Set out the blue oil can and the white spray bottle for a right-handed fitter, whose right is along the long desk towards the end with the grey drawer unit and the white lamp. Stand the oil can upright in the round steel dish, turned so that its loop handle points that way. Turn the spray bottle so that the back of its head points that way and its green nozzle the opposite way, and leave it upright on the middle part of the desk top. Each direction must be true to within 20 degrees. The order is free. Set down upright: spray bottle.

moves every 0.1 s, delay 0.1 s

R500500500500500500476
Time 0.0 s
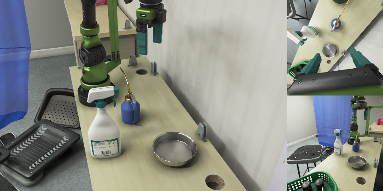C533 R504590456500600500547500588094e450545511

R498503502500502500500
R496508504500505500500
R491518508500510500500
R486528513500515500500
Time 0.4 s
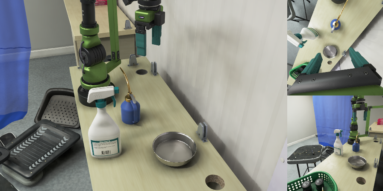C533 R502594458500600500554500584073e448544513

R482535516500519500500
R480539518500522500500
R479541519500523500500
R479541519500523500500
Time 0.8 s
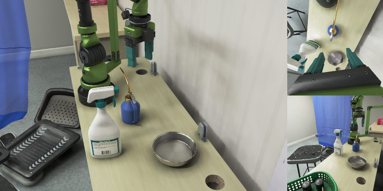C533 R494611466500600500577500563070e439545521

R481538517500521500500
R483533515500518500500
R487524512500514500500
R492515508500509500500
